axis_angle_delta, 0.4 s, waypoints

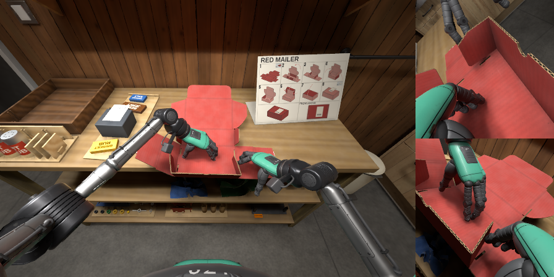R 379 -135 913, 4 28 -96, 91 39 15, 96, tips 15 -13 123, 20 103 125, 4 107 125, -12 107 121, -28 104 102. L 484 33 879, 6 4 -100, 2 100 4, 96, tips 15 12 123, 21 -104 125, 4 -106 126, -13 -107 122, -28 -103 103. Base. Head 0 45. Camera 95 1 1402, 68 0 -73, 0 -100 0

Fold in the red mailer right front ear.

right position: -2.0 3.4 -0.9; rotation: -0.11 -0.69 0.72 5.0; thumb: 0.0 0.0 0.0; index: 0.1 0.4 -0.1; middle: 0.0 0.0 0.0; ring: 0.0 0.0 0.0; little: 0.0 0.0 0.1
left position: -0.1 0.2 -1.0; rotation: 0.95 0.28 0.14 2.3; thumb: 0.1 0.0 0.0; index: 0.0 -0.2 -0.1; middle: -0.1 -0.2 0.0; ring: -0.1 -0.1 0.0; little: 0.0 -0.1 -0.1
base: 0.0 0.0 0.0
head: -0.1 0.0
